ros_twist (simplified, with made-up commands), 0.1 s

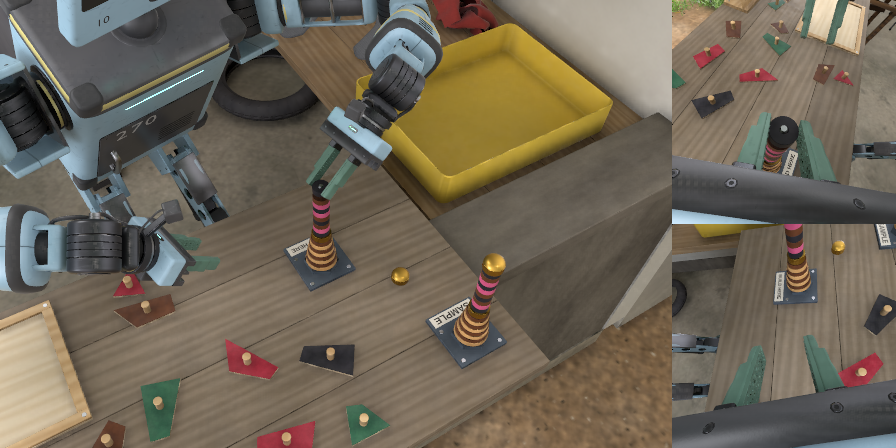R 486 -148 187, 0 70 -71, 100 0 0, 41. L 531 70 227, -1 -78 -62, -100 1 -1, 28. Base. Camera 1081 -413 1033, -46 43 -78, 67 74 1

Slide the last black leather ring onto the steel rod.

right_twist: {linear: {x: 0.000, y: 0.000, z: 0.000}, angular: {x: 0.00, y: 0.00, z: 0.00}}
right_gripper: {position: 0.041}
left_twist: {linear: {x: 0.002, y: -0.011, z: 0.010}, angular: {x: 0.00, y: 0.00, z: 0.00}}
left_gripper: {position: 0.041}
cmd_vel: {linear: {x: 0.000, y: 0.000}, angular: {z: 0.00}}
